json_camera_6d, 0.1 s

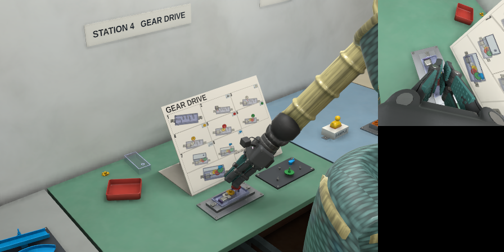R 138 162 1467, -63 69 34, -2 -46 89, 6. Camera 900, -3 -89 -46
{"arm": {"position": [0.138, 0.162, 1.467], "rotation": [-0.774, -0.556, -0.301, -0.018, -0.457, 0.889], "gripper": 0.006}}

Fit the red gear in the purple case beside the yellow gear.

{"arm": {"position": [0.138, 0.165, 1.469], "rotation": [-0.774, -0.557, -0.301, -0.017, -0.456, 0.890], "gripper": 0.000}}
